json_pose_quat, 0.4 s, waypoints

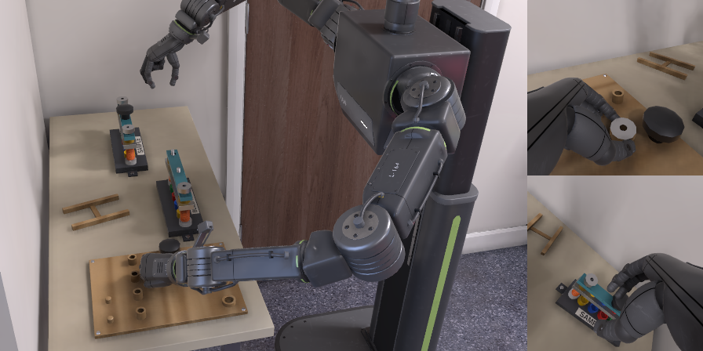R 493 -310 214, 0 0 -100, 100 0 0, 35, tips 13 15 104, 20 63 105, 5 63 105, -8 34 55, -18 33 50. L 564 127 12, -16 -69 -71, -97 26 -3, 15, tips 14 -19 104, 13 -56 105, 6 -38 52, -8 -36 47, -18 -35 43. Base. Camera 666 1125 856, -25 -81 -53, -96 27 4
{"right": {"position": [0.493, -0.310, 0.214], "rotation": [0.002, -0.706, -0.708, 0.000], "gripper": 0.035, "thumb": [0.013, 0.015, 0.104], "index": [0.020, 0.063, 0.105], "middle": [0.005, 0.063, 0.105], "ring": [-0.008, 0.034, 0.055], "little": [-0.018, 0.033, 0.050]}, "left": {"position": [0.564, 0.127, 0.012], "rotation": [0.294, 0.560, -0.736, 0.242], "gripper": 0.015, "thumb": [0.014, -0.019, 0.104], "index": [0.013, -0.056, 0.105], "middle": [0.006, -0.038, 0.052], "ring": [-0.008, -0.036, 0.047], "little": [-0.018, -0.035, 0.043]}, "base": [0.000, 0.000, 0.000]}

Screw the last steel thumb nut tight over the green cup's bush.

{"right": {"position": [0.494, -0.310, 0.214], "rotation": [0.002, -0.706, -0.708, 0.001], "little": [-0.018, 0.033, 0.049]}, "left": {"position": [0.565, 0.127, 0.013], "rotation": [0.294, 0.560, -0.736, 0.240], "gripper": 0.001, "thumb": [0.013, -0.034, 0.100], "index": [0.015, -0.041, 0.101], "middle": [0.006, -0.038, 0.053], "ring": [-0.009, -0.036, 0.047], "little": [-0.018, -0.034, 0.043]}}
